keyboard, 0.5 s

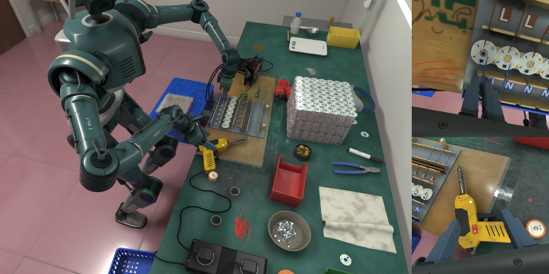R 23 767 693, 60 78 20, 31 1 -95, 62. L 99 840 1050, -6 100 2, -26 0 -96, 7. Base. Camera 868, 1 73 68, 100 -1 0

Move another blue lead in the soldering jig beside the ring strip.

L> d17 r20 s25 l1 z2
